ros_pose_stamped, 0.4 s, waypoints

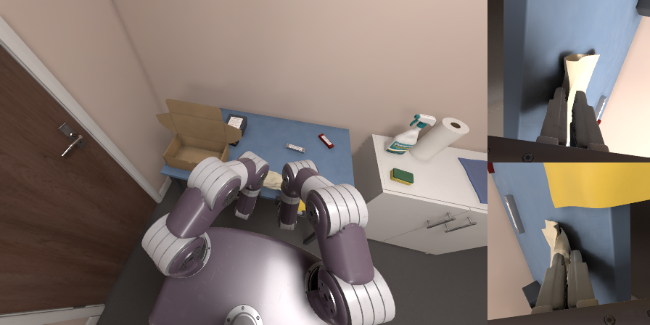R 459 -83 825, 84 4 -54, -54 2 -84, 8. L 462 72 825, 85 -5 -52, 53 3 85, 11. Base. Camera 12 17 1678, 55 14 -82, 24 -97 0
right_pose: {position: {x: 0.4593, y: -0.0831, z: 0.8254}, orientation: {x: -0.621, y: 0.619, z: -0.323, w: 0.356}}
right_gripper: {position: 0.0076}
left_pose: {position: {x: 0.4625, y: 0.0717, z: 0.8252}, orientation: {x: 0.618, y: 0.617, z: 0.325, w: 0.364}}
left_gripper: {position: 0.0108}
base: {forward: 0.0000, left: 0.0000, turn_left: 0.000}

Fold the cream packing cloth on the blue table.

right_pose: {position: {x: 0.4599, y: -0.0832, z: 0.8374}, orientation: {x: -0.622, y: 0.619, z: -0.323, w: 0.355}}
right_gripper: {position: 0.0276}
left_pose: {position: {x: 0.4632, y: 0.0724, z: 0.8382}, orientation: {x: 0.617, y: 0.617, z: 0.325, w: 0.364}}
left_gripper: {position: 0.0278}
base: {forward: 0.0002, left: 0.0000, turn_left: 0.000}
